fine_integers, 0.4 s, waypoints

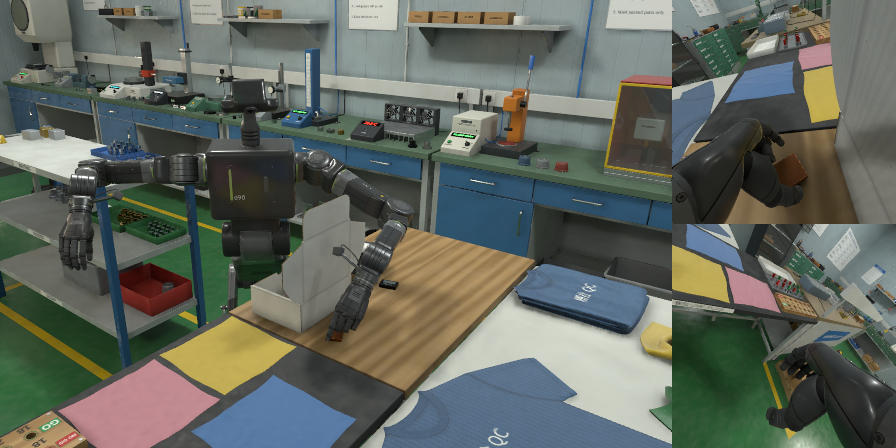R 374 -457 976, 9 0 -100, 100 5 9, 58, tips 15 10 124, 21 83 126, 4 83 125, -13 84 121, -27 86 109. L 575 241 851, -14 -35 -93, -93 37 0, 44, tips 15 -6 124, 15 -87 125, 6 -44 74, -10 -41 66, -21 -39 59. Base. Camera 1871 147 1659, -93 7 -36, 7 100 1
37364,-45720,97625,21241,22266,944,5839,1464,985,12419,2143,8308,12556,428,8339,12497,-1288,8364,12139,-2745,8574,10940,57532,24086,85077,15782,-23187,3029,4425,1519,-637,12441,1515,-8726,12513,578,-4398,7397,-978,-4068,6615,-2127,-3910,5926,0,0,0

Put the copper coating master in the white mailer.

37376,-45718,97621,21231,22258,929,5856,1473,929,12417,2146,8290,12555,347,8397,12547,-1284,8321,12139,-2791,8568,10940,57190,24091,83404,16867,-22285,3771,4454,1501,-581,12435,1520,-8731,12511,577,-4398,7387,-989,-4067,6580,-2086,-3905,5992,-3,-3,-2
